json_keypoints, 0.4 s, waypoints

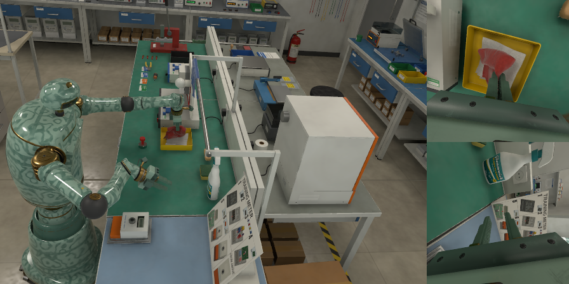R 578 -198 969, 87 0 -50, 50 -2 87, 30. L 651 367 908, 7 13 -99, 0 -99 -13, 4. Base. Camera 538 -1417 2107, 15 80 -58, 99 -12 9
{"right": {"points": [474.4, -198.3, 1028.9, 566.0, -197.7, 947.5, 590.9, -198.6, 991.0]}, "left": {"points": [641.9, 351.6, 1026.2, 650.5, 355.3, 906.0, 650.5, 378.8, 909.1]}, "base": [0.0, 0.0, 0.000]}

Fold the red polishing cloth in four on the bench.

{"right": {"points": [474.3, -198.4, 1029.0, 565.9, -197.8, 947.6, 590.8, -198.6, 991.1]}, "left": {"points": [641.4, 374.9, 1072.6, 649.7, 371.9, 952.2, 649.8, 396.9, 954.2]}, "base": [-0.1, -0.1, 0.000]}
